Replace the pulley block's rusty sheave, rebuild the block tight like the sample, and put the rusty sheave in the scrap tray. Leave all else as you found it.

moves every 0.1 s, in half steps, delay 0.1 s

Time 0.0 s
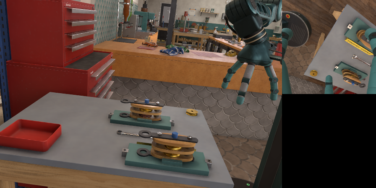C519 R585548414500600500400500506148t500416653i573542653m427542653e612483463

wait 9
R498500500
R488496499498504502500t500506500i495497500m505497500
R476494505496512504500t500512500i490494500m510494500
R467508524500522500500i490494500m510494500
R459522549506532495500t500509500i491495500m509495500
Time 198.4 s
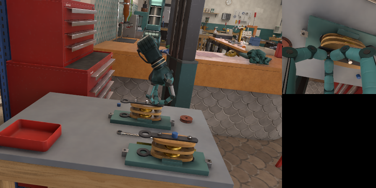C519 R525584469500600501409500541008t500487636i510506635m489506636e516529541

R500502500498612500500i493496495m508495494
R500502498498608500500t500506497i492495494m509495494
R500502498498574500500t500506496m510494493
R500502498498532500500t500506496i491495493
Rt500507496i490494492m511494492
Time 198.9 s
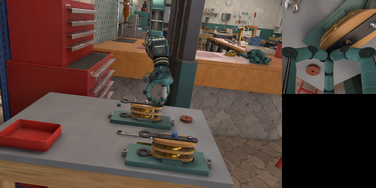C519 R525584469500600500477500597008t500487636i510506635m489506636e521536552

Rt500507495i489494491m512493491
Rt500506496i490495492m510494492
Rt500503498i496498497m505497497
R500500498502496500500t500499500i501500500m499500500
R500500498502462500500
R500500498502418502500t500497500i502501500m498501500
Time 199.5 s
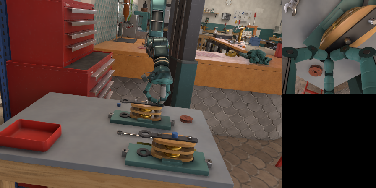C519 R526584469500600499479501598008t500487636i510506635m489506636e522536552

R500500498500392500500t500497500i503501500m497502500
R498500498500384500500t500497500i503502500m497502500
R498498498500384498500t500498500m497502500
R500498500500384498500i502501501
R502500500500384498500i502501501
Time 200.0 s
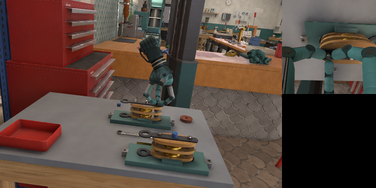C519 R525584469499600500410499544016t500484636i513508635m486508636e517530542

R500500498500386500500
R500498498500396500500t500499501
R502498498502406500500
R502500500502420500500
R502498502500454500500
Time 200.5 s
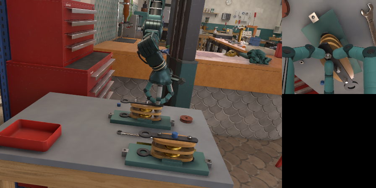C519 R525585469500600500413500450018t500483636i515509636m484509636e516512524

R500500504
hold
hold
hold
R500502500500498500500t500501500m501500500
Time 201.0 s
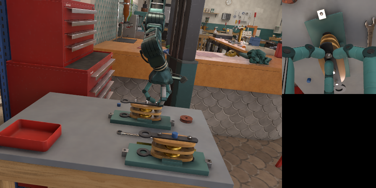C519 R525584469500600500425500433019t500482637i515509636m484509636e517507520

Rt500505500i496498501m504498500
R500502500500506500500
R500500500500520500500t500504500m504498500
R498500500500550500500t500502498i497498497m503498498
R498500500500580500500i497498496m503498497
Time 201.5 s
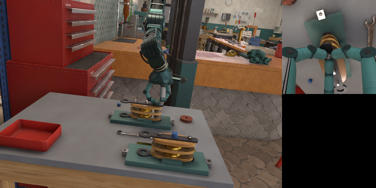C519 R526585469500600500422500438011t500486637i512507637m488507636e516508521

R498502500500598500500t500504498i496498497m504498498
R498502500500606500500m504498498
R500502500498610500500t500505498i496498498
R500502500498612500500i495497497m505497496
R498502500500612500500t500505497m506496496
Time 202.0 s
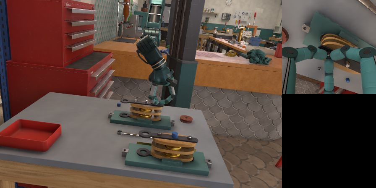C519 R526584469499600500402499519009t500487636i511506635m489507636e516526538

R498502500500612500500t500505497i494497496m507496495
R500504500498612500500t500506496i493496495m508495494
R500504500498610500500i492496494m509495493
R500502498498578500500t500507496i491495494m510494493
R500502498498536500500t500507495i491495493m510494492
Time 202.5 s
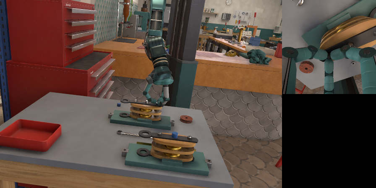C519 R526584469500600500472500596008t500488636i511506636m489507636e521536552

Ri490495493m511494492
Rt500506496i491495493m510494493
Rt500505497i492496494m509495494
Rt500502498i496498497m504498497
R500500500502498502500t500499500i501500500m500500501
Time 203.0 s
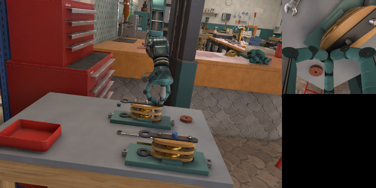C519 R526584469500600499480501598008t500488636i510506636m489507636e522536552

R500500500502466502500m499501500
R498500500502422500500t500498500i502501500m498501500
R498500500500394500500t500497500i502501500m497502500
R498500500500386498500t500496500i503502500m497502500
R500498498500386498500
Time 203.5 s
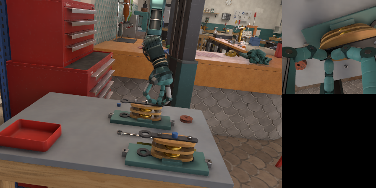C519 R525585469499600500430499571012t500486636i512507636m487508636e519534548

R500498496500386500500t500498500
R500500498500384500500i502501500
R500500498500386500500
R500498500500394498500
R500498500500404500500t500499501i501500501
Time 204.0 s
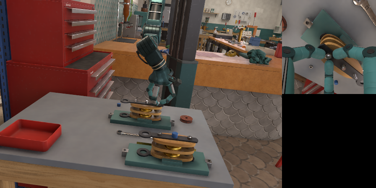C519 R525584469500600500406500467018t500483636i515509636m485509636e515517528

R500500500500418500500
R502498502502452500500
R502498502502482500500
hold
hold
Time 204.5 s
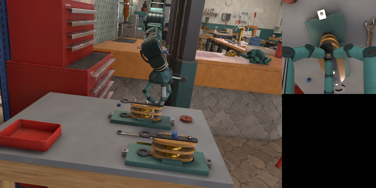C519 R526584469500600500426500433019t500482637i516509637m485509636e517506520

R498502500500504500500t500504500i497498500m503499500
R500504500500506500500t500505500i495497500m504498500
Rt500505500
Rt500505500i495497500m504498500
Rt500499500i495497500m504498500
